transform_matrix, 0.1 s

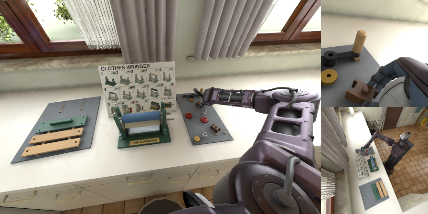R 463 -522 37, 30 7 -95, 21 -98 -1, 20, tips 12 24 104, 20 56 105, 5 56 105, -8 34 50, -18 33 45. Base. Head -28 46. Camera 122 -42 559, 61 -32 -72, -47 -88 0
matrix: 0.929 0.210 0.304 0.463 0.198 -0.978 0.071 -0.522 0.312 -0.006 -0.950 0.037; gripper: 0.020; thumb: 0.012 0.024 0.104; index: 0.020 0.056 0.105; middle: 0.005 0.056 0.105; ring: -0.008 0.034 0.050; little: -0.018 0.033 0.045
base: 0.000 0.000 0.000
head: -0.487 0.803

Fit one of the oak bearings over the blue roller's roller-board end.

matrix: 0.919 0.257 0.300 0.465 0.242 -0.966 0.087 -0.510 0.313 -0.008 -0.950 0.074; gripper: 0.005; thumb: 0.016 0.050 0.093; index: 0.018 0.040 0.100; middle: 0.004 0.043 0.100; ring: -0.008 0.034 0.048; little: -0.018 0.033 0.044
